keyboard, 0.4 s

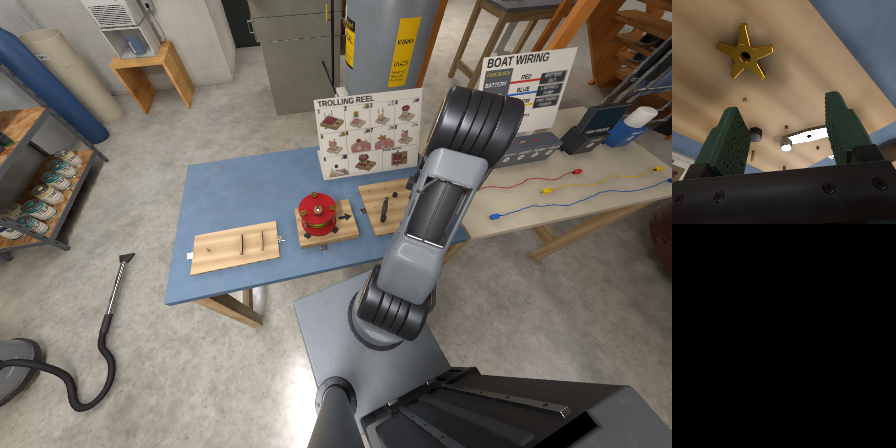R 281 633 492, 0 100 0, -41 0 -91, 67. Base. Head -22 58. Camera 1536, 0 85 53, 100 0 0

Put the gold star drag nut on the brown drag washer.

> d38 f16 w9 q4
